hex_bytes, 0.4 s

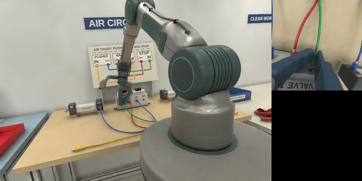R -120 316 945, -15 99 -6, -96 -16 -25, 12. Base. Camera 1230, -2 24 97, 100 8 0

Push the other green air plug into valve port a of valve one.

830808808800800800FEB800800800
